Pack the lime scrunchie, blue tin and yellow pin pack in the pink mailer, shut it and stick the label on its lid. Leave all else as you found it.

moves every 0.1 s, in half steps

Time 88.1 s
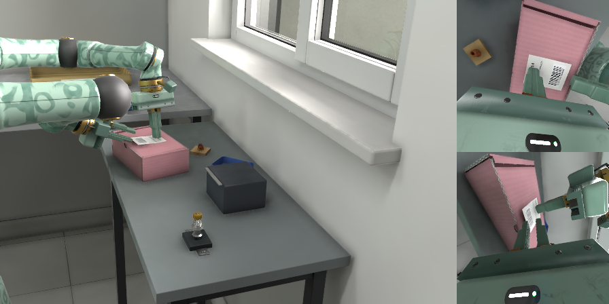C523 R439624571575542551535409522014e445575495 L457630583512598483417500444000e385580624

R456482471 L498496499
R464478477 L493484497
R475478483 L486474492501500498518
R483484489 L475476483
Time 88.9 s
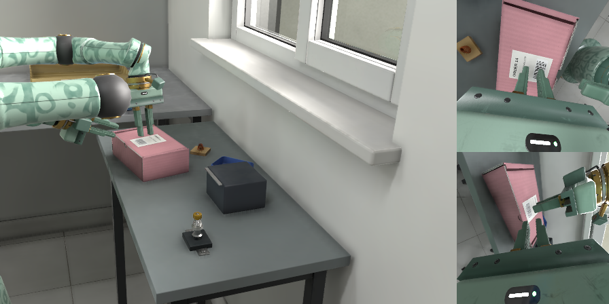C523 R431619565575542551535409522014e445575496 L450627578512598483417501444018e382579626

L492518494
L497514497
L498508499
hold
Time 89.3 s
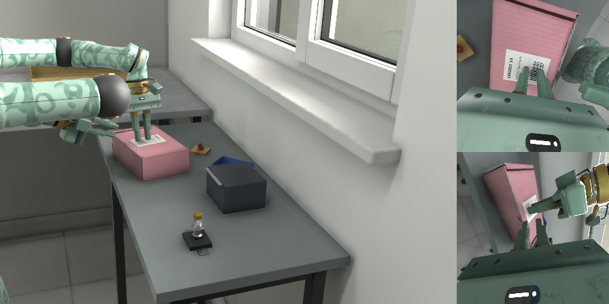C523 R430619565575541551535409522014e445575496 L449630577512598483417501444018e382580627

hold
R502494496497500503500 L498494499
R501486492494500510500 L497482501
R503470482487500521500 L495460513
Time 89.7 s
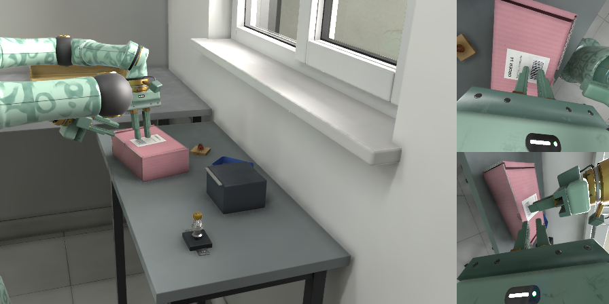C523 R431617564573547549540412526014e446573495 L448627577512598483417500444018e382579627

R505458472480500528540 L489442528500500500540
R505458472480500528540 L480430548500500500540
R504462476484500524538 L475428561500500500540
R501474483489500517500 L478442554500500500522
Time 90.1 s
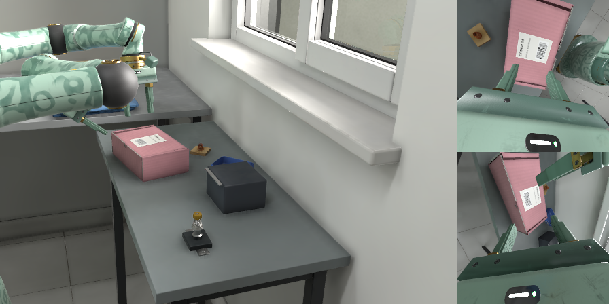C523 R432608559562566542555425537070e450565486 L444613588513598483417501444070e375572631

R500484489494500510500 L482460538
L488474523
L494484515
R498500499500500500500 L498492506
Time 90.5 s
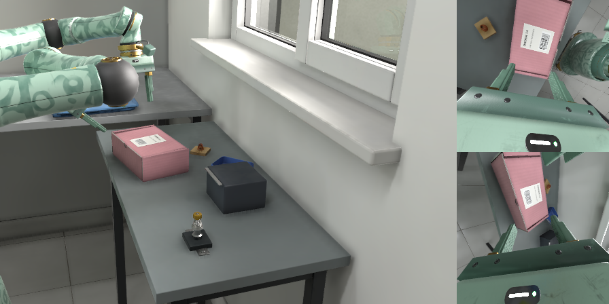C523 R432607558560569541558428538070e451564485 L442608593512598483417501444070e371568634

hold
hold
R500498500 L498500499
hold
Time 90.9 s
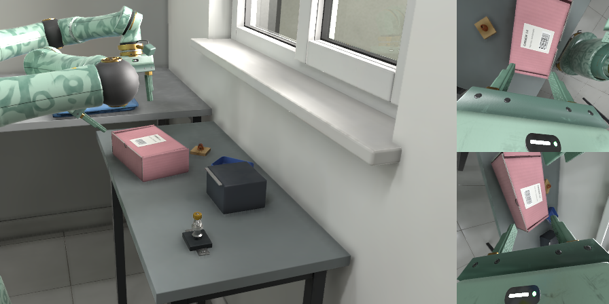C523 R432607558559569541558428538070e451564484 L442608593512598483417501444070e371568633

hold
hold
hold
hold
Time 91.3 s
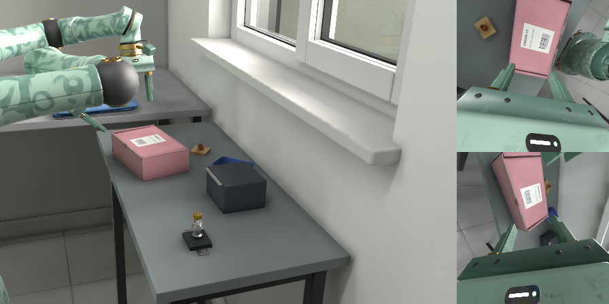C523 R432607558560569541558428538070e451564484 L442608593512598483417501444070e371568634

done
